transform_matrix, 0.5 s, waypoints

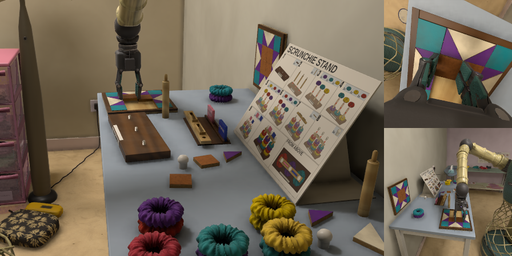R 695 128 34, 0 0 -100, 96 -26 0, 49. Base. Camera 109 -1238 474, 49 79 -36, 85 -52 3
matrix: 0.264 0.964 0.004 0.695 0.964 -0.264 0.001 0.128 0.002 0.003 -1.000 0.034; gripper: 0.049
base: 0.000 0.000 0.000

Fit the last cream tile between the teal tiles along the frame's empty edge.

matrix: 0.264 0.964 0.004 0.696 0.964 -0.264 0.001 0.128 0.002 0.004 -1.000 0.037; gripper: 0.061
